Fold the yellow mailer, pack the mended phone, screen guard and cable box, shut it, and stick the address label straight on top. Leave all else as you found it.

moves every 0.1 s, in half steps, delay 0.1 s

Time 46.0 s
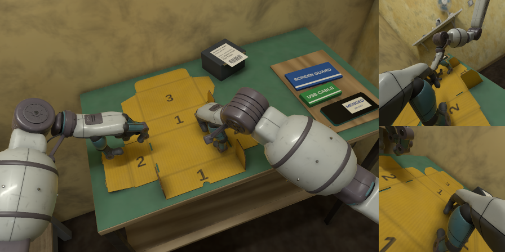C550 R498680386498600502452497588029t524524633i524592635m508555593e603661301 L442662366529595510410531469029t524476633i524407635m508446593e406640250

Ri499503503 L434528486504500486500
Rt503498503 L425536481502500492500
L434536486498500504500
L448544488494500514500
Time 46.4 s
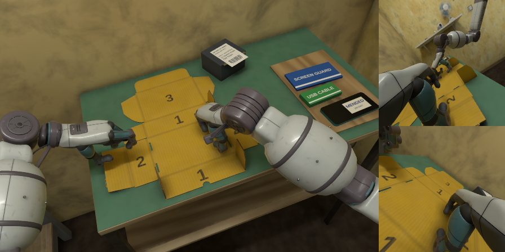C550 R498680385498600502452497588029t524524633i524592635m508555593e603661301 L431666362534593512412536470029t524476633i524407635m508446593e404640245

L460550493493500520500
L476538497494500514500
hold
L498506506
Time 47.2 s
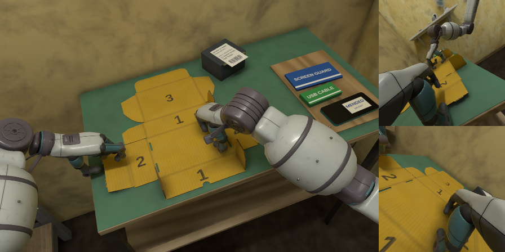C550 R498680385498600502452497588029t524524633i524592635m508555593e603661301 L424673360524597509408526469029t524476633i524407635m508446593e402638244

hold
L498508508
Ri499504503 L498510510
L498510510
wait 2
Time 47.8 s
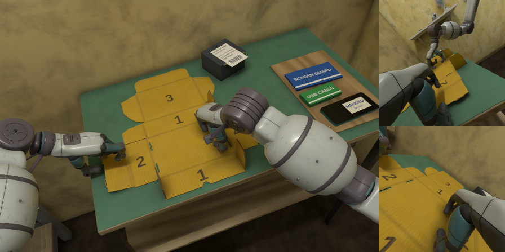C550 R498680385498600502452497588029t524525633i524592635m508555593e603661301 L423674361524597509408526469029t524476633i524407635m508446593e402638245

Rt503497503 L498516506496500508500
Rt503497504 L498526506493500516500
L500530506493500518500
L498528506493500518500
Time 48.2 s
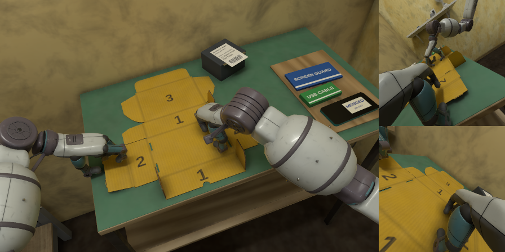C550 R498680385498600502452497588029t524525633i524592635m508555593e603661301 L423677361517598506407518468029t524476633i524407635m508446593e402637246

L498524504496500514500
L498520504496500510500
Rt503496504i499504504 L498520504498500506500
L500516506
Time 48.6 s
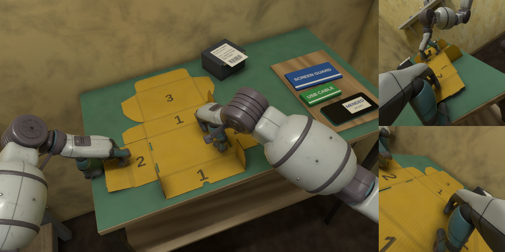C550 R498680385498600502452497588029t524525633i524592635m508555593e603661301 L423681360508600503406508468029t524476633i524407635m508446593e402637246

L512514508i500501500
L520512513498500500500
R500544500498500498500t504496504 L518512513
Li500499501
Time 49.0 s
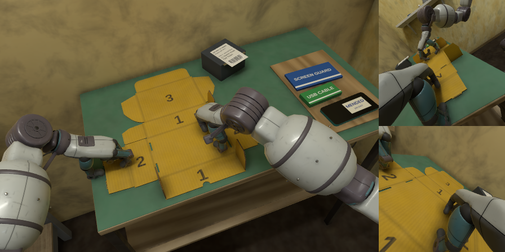C550 R498680385498600502452497588029t524524633i524592635m508555593e603661301 L425681361507600503406507468029t524476633i525409635m508446593e403637247

Lt500499501
hold
L504510506
L504504506500500494500i499499500
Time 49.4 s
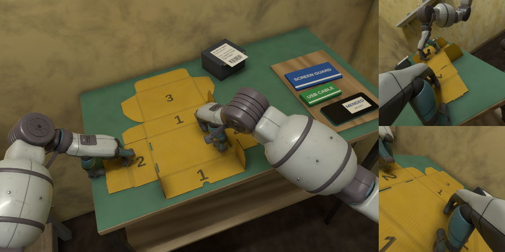C550 R498680386498600502452497587029t524524633i524592635m508555593e603661301 L425681361507600503406507468029t524477634i525408635m508446593e402637247

Ri499505503 L504496506502500490500
L504486506504500486500t500498499
L506478506505500484500
L506478508505500482500t500497498
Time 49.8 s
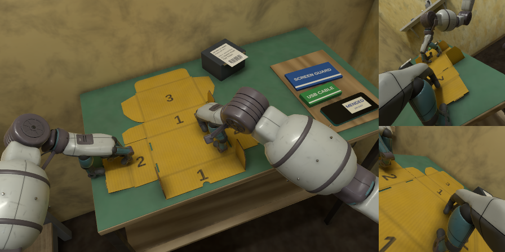C550 R498680386498600502451497587029t524524633i525592635m508555593e603661301 L426677361515599506406516468030t524477635i524408635m508446593e403638246

L508482508505500482500e500502496
L508484508505500480500
L508484508505500480500t500497498
Rt503496503 L510484508505500482500
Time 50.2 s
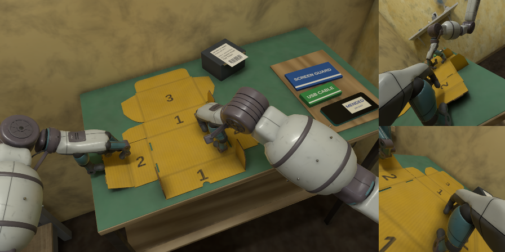C550 R498680386498600502451497587029t524524633i525592635m508555593e603661301 L427672362527596509409528469029t524476633i524408635m508446593e403638246

L514482508505500484500
Ri499506503 L518480511504500486500
Ri499506504 L520480513502500488500
Rt503496504 L524482513502500490500
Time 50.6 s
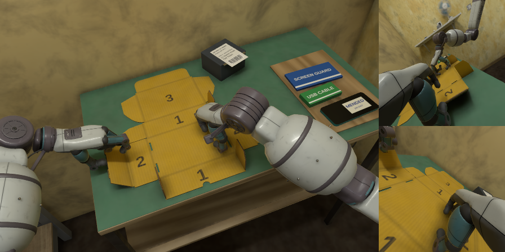C550 R498680386498600502451497587029t524524633i525592635m508555593e603661301 L430667363535593512412538470028t524474632i524408635m508446593e404640246

L526486513
L530490515500500500500t500500501
L531492517498500504500
L533496517496500508500t500501501
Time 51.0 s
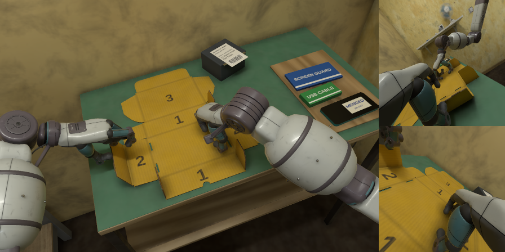C550 R498680386498600502452497587029t524524633i525592635m508555593e603661301 L436663365536593513412538470027t524474633i524408635m508446593e405640248

L533498517496500512500
L530500515496500510500
Ri499507504 L522502513498500506500
L512504510498500502500
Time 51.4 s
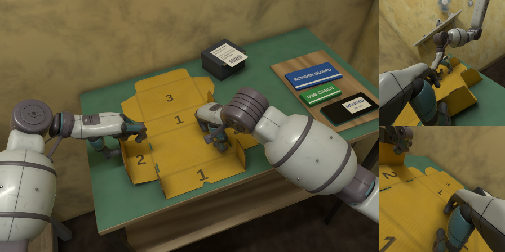C550 R498680386498600502452497587029t524524633i525592635m508555593e603661301 L442662367529595511410531469029t524476633i524408635m508446593e406640250

Ri498507504 L498508506
L464518495502500492500t501500500
L433528484504500486500
L425536479502500492500
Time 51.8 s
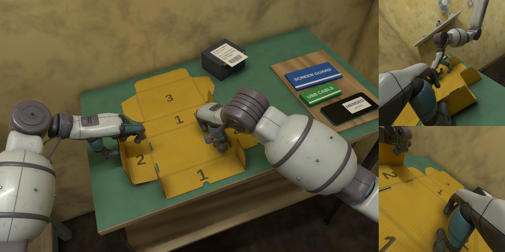C550 R498680386498600502451497587029t524524633i525592635m508555593e603661301 L436664365533594512411535470029t525476633i524408635m508446593e405640248

L435538484498500502500
L446546488494500514500t499500500
L458552493491500520500
Rt502496504 L476538499
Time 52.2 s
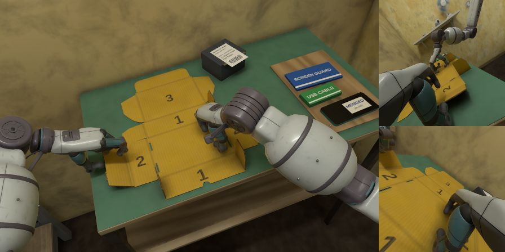C550 R498680386498600502451497587029t524524633i525592635m508555593e603661301 L425672361527596509409528469029t524476633i524408635m508446593e403638245

L490516504498500506500
Ri498508504
L498504504
Rt502495504
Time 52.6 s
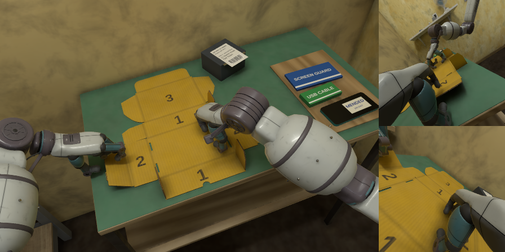C550 R498680385498600502452497587029t524524633i524592635m508555593e603661301 L423674361524597509408526469029t524476633i524408635m508446593e402638245

hold
R500532500 L493506520
R500510502 L489504544498500502500
R493492518 L482502571498500504500
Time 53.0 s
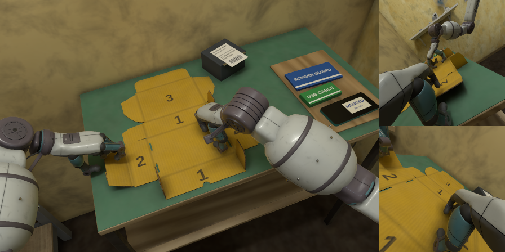C550 R498680385498600502452498587030t525524635i524593636m508555593e603661302 L422674364524597508408525469029t524476633i524408635m508446593e403637249

R484476548e479472535 L475500593498500506500
R478472569t499503499i500496500e468460549 L485502600498500508500
R473478577t499508497i502489497m500500497e476446561 L505506596496500512500
R476494571t499512496i503485496m500499496e482448559 L529518575495500516500
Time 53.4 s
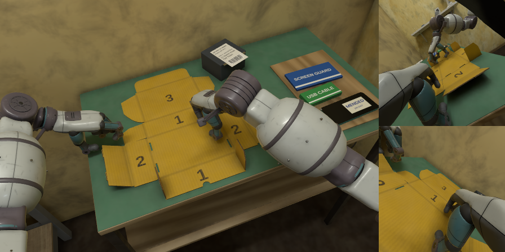C550 R494675398499600501452499588031t525523636i524594638m508555593e597653311 L419674384520598506407521469029t524476633i524408635m508446593e409630270

R480498565t500512496i502487495e478458545 L552522548495500518500
R482506549t500508496i501492496m500500496e477476525 L561524522495498516500
R485514532t500493500i499507500m500500503 L554520512498498512500
R493518518t499490501 L534516505498500508500
